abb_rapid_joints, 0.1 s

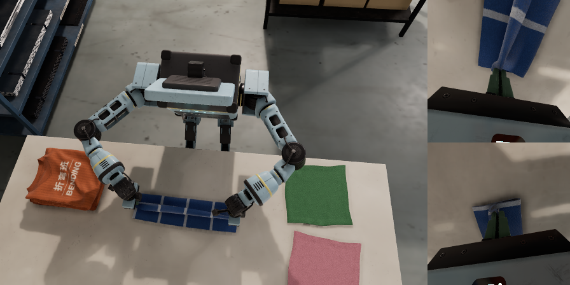R joints 113 47 -93 95 -92 85 -42, 530 -267 879, -3 1 -100, -100 -1 3, 3. L joints 120 35 -104 87 94 -78 -38, 560 197 882, -1 -1 -100, -100 0 1, 4. Torso joints 406. Base. Camera 962 189 2418, -45 -7 -89, -11 99 -3
T_ROB_R: MoveAbsJ [112.5,47.3,-92.9,95.4,-92.0,85.2,-42.1], vmax, fine, tool0;
T_ROB_R: g_MoveTo 3.0;
T_ROB_L: MoveAbsJ [120.2,34.9,-103.6,87.5,94.5,-78.5,-38.4], vmax, fine, tool0;
T_ROB_L: g_MoveTo 3.7;
Set_torso [406.4];
Set_base [0.0,0.0,0.0];

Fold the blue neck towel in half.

T_ROB_R: MoveAbsJ [111.0,45.2,-93.3,90.7,-93.0,83.7,-44.3], vmax, fine, tool0;
T_ROB_R: g_MoveTo 0.0;
T_ROB_L: MoveAbsJ [117.9,32.4,-103.5,81.7,93.8,-77.4,-41.3], vmax, fine, tool0;
T_ROB_L: g_MoveTo 0.0;
Set_base [0.0,-0.1,0.0];
